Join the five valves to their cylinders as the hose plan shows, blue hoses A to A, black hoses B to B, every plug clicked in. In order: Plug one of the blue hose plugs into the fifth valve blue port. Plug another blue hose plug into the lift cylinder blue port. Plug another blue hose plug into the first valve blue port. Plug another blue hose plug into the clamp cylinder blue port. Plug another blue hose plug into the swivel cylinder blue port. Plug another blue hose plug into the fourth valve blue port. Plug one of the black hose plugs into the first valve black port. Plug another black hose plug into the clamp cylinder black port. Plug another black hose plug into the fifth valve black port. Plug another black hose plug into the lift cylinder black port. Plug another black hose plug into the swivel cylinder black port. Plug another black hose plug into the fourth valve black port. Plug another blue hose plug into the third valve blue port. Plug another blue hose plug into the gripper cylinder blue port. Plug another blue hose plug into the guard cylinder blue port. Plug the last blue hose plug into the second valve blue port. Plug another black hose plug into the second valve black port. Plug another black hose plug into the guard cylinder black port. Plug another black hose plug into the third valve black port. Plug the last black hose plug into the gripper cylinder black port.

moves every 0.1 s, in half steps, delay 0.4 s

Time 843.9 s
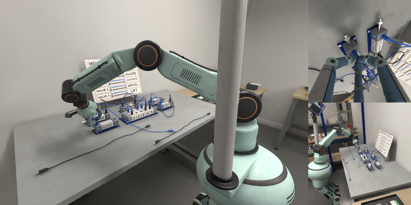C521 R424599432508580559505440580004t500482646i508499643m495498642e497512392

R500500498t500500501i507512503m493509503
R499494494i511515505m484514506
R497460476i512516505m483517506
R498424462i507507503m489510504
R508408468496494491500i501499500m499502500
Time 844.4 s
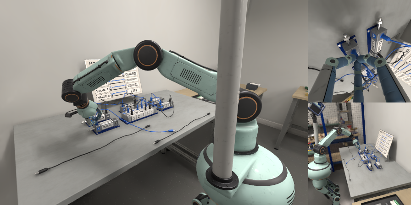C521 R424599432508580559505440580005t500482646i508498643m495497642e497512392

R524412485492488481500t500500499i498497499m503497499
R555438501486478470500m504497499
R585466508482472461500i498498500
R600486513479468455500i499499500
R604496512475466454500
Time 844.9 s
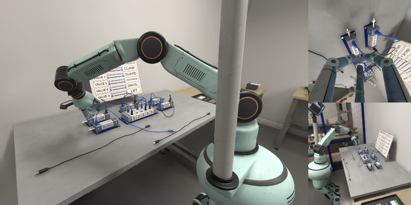C521 R424583426509581558500441581026t500481647i518512647m481512647e500505389

R604500512473466456500
R604500512471466457500
R604500512469466457500
R605502514467466460500
R605502514466466462500
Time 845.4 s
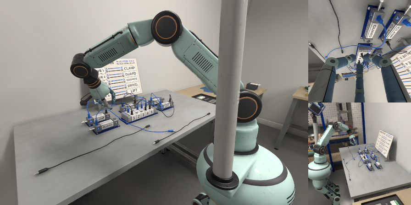C521 R448576428524584548458465584021t500481646i516509647m484510647e511490393

R604502512466466462500
R602502512464468462500
R602502512462468465500
R602504512461468467500
R602512512459468467500
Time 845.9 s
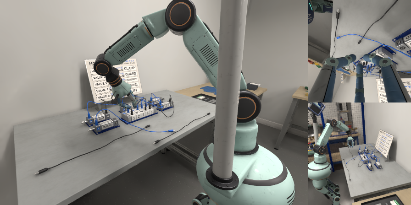C521 R477576431542584534427508568021t500481646i516509647m484510647e524479398

R594532512457468468500
R580556511457468470500
R555580507458470472500
R529596504461476477500
R511604502470482484500
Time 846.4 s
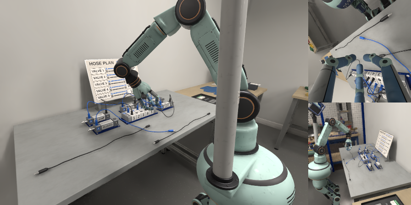C521 R505578433558579521420551532021t500481646i516509647m484510647e533474402

R502598502482490491500
R500562500
R502520500498498500500
hold
hold
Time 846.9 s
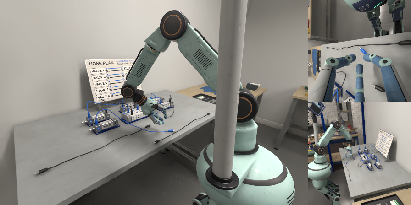C521 R516601434571570510431572493021t500481646i516509647m484510647e522485411

hold
R526526509500498500500
R550550517500496500500
R544552514
R524540507
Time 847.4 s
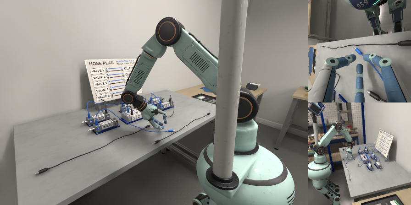C521 R516606434571570509431572491021t500481646i516509647m484510647e518491413

R511524502
R504514499
Ri501505502
Ri502507503m498506503
Ri503508503m497508503
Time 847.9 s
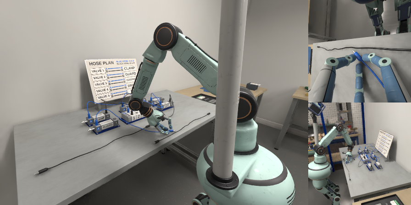C521 R524616437571569510431572490017t500481646i515505645m485505645e516495417

Ri504509503
Ri488498498m512498498
R502508502i481494489m519495489
Ri483495490m517496490
Ri491499494m509499494
Rt500501500i490499495m510500495
hold
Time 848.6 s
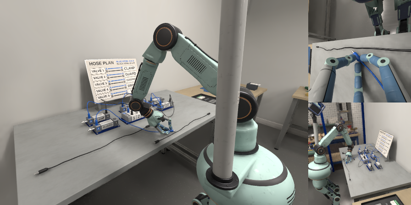C521 R525617437571570511431572490010t500482646i510502644m490502644e516495417

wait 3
R500500500
hold
hold
R500454500501500506500
R500408500501500516500
R504394499501502526500i489498494m511499494
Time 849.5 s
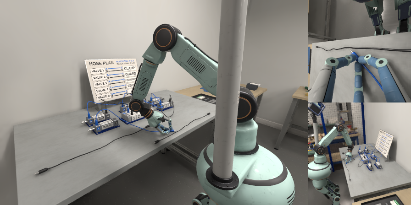C521 R525617437571570510431572490006t500482646i507500642m492500642e515496418

R506406499502502532500i487497493m513498493
R500410502503502536500i486496492m514497492
R495414507502504538500i486496491m515497491
R485420517500504539500i485496491
R473428526501504536500i484496490m516497490
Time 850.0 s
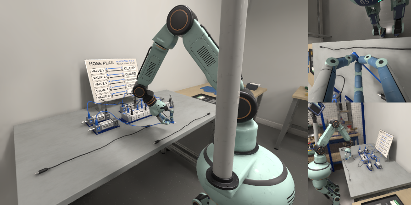C521 R525600437560579511421561491006t500482646i507501642m492500642e528481413

R456446537501504536500
R444466546499504537500
R439484553499504537500
R438494555502502538500i484496490m516497490
R438498555502502538500
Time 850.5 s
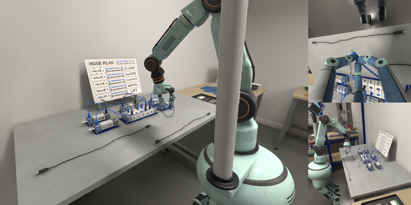C521 R519579441529595511405529494006t500481646i507500642m492500642e556463401

R437500553500504539500m516496490
R437502553498504539500i483496489
R437502553498504539500
R438502555500504541500i483496489
R437502553500502541500
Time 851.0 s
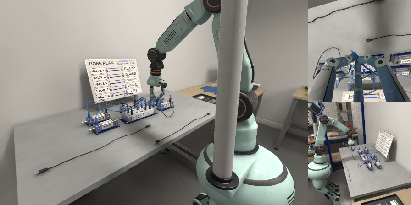C521 R502576455495599510400495497006t500481647i507499642m493499641e559463402

R437506553498502539500
R435510554498504539500
R435524554498504539500
R441542551497502537500
R458572537499502527500
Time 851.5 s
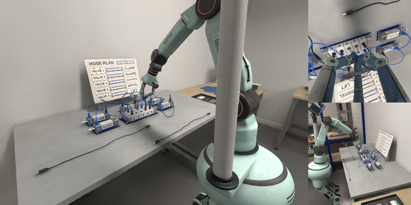C521 R484576470460591509408460501006t500481647i507499642m493499641e555466411

R476588521499502515500
R489562508499500506500
R496524501501500504500
R500504498
hold
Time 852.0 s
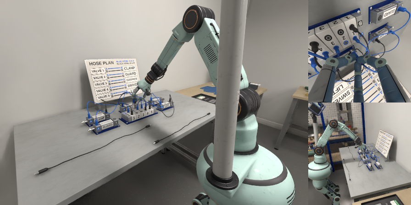C521 R469587482437577508423436505006t500481647i507499642m493499641e547477426

hold
hold
R505512495495496497500
R509522494493492493500
R502522502493494495500
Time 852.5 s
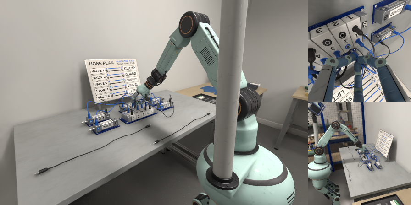C521 R468593483435575508425434505006t500481647i507499642m493499641e544481430

R493520507
R493518505
R498516500
R504522497
R504526499
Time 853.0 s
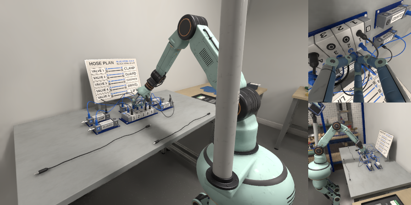C521 R469597482437578502423437505006t500481647i507499642m493499641e543483433

R504528499
R502530500500500498500
R502526500
R504524499
R502522500
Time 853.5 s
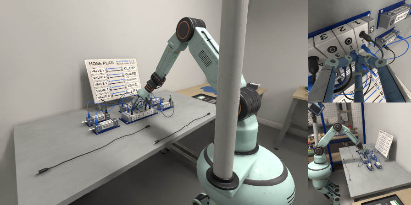C521 R469600483436577503423436504005t500482646i507501642m493501642e541486435

R500518500
R496508499
R491498498
R494494499
R496492499
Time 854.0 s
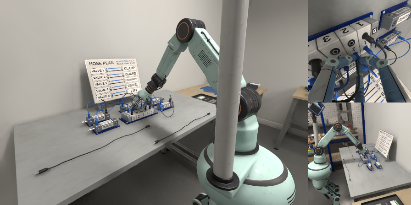C521 R469601483436577503423436504007t500482646i507504643m492505642e541487436

Ri483496489m517497490
hold
Rt500502499
hold
Rm517498490
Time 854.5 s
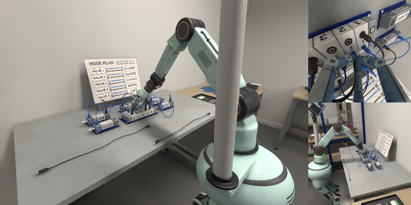C521 R468600483437578502422437505006t500481647i506498641m492498641e541486435

R502502500
R502510500
R500514498
R500516498
R500510498t500501500
R500502498i483495489
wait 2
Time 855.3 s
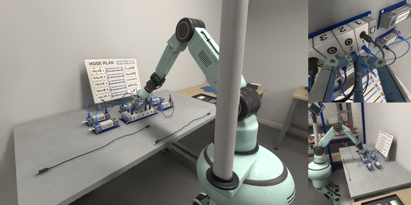C521 R468600483437577503423437504005t500482646i506500642m492500642e541486435

Rt500501499
hold
R500502500t500500501i503506502m496507503
Rt500500501i513513506m488511506
R502496500i515514507m487513507
R520460498i513511505m489512506
R540422496502500498500i502501501m499503501
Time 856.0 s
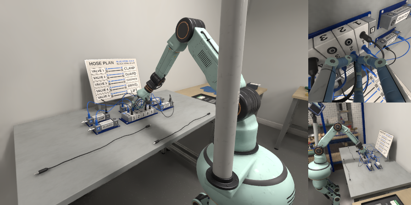C521 R468600483437578503422437505005t500482646i506499642m492500642e541486435

R536398495508496488500i498497499m503498499
R519396492515490475500i496496499m504496498
R509404474523486463500i498498499
R507420454527484454500
R510442429529482449500
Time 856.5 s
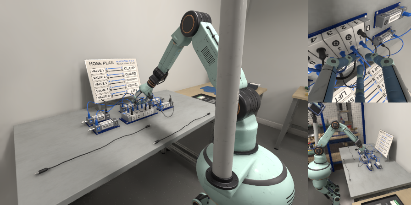C521 R474589482438579503422438504027t500482647i519512648m481513648e546480431

R515466409528480446500
R517486399527478442500
R518498396525478440500
R517516399521480441500
R515534403519480441500
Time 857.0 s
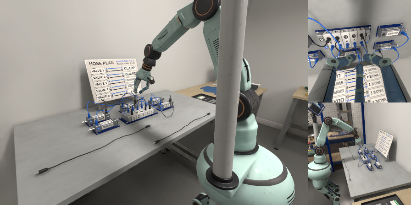C521 R478569470469594516406473480021t500482647i516509647m484509647e552467411

R509560425517478440500
R506586446514478438500
R500602471510482439500
R498610488508484439500
R497614496507486452500
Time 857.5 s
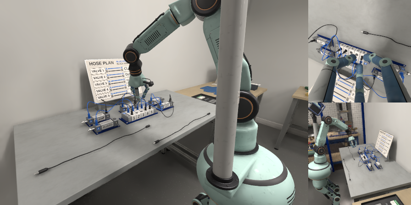C521 R484572444515592535413529461021t500482647i516509647m484509647e546466401

R498610498504492471500
R502574498501496485500
R502530500
hold
hold
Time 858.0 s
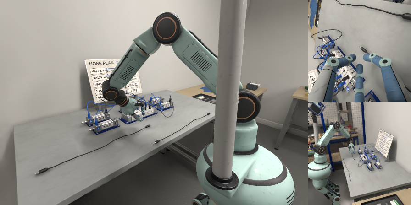C521 R485600439551571548446570454021t500482647i516509647m484509647e514489401

hold
R516524519
R534548538500498502500
R531550535
R518540519500498500500
